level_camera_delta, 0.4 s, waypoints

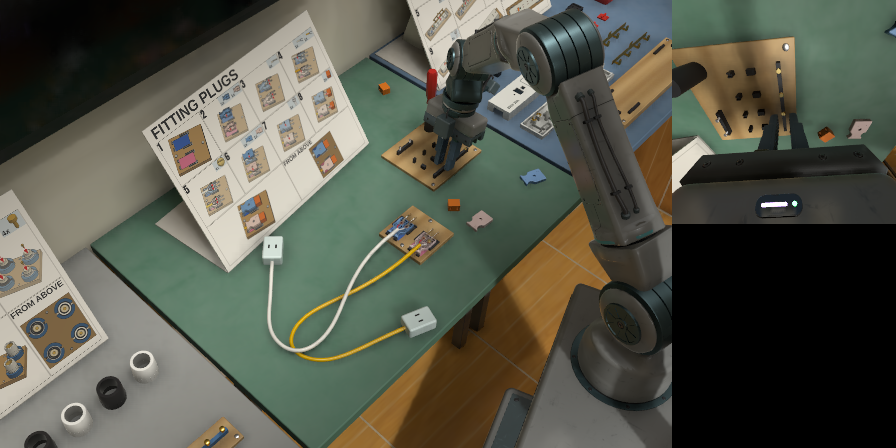R 185 1138 1132, -15 98 -15, 71 0 -70, 15. Base. Camera 1932, -2 76 65, 100 2 0

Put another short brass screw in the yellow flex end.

R501501500
